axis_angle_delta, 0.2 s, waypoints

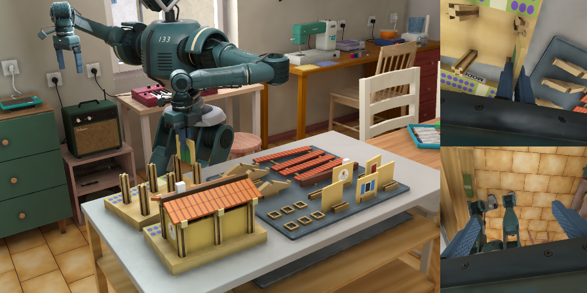R 350 -225 355, 0 0 -100, 0 -100 0, 110. L 346 367 176, 0 1 -100, -99 12 0, 5. Base. Camera 1275 1344 718, -69 -62 -38, -65 76 -4

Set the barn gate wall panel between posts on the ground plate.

right position: 0.0 0.0 0.0
left position: 0.0 0.0 -2.3; gripper: 0.0
base: 0.0 0.0 0.0
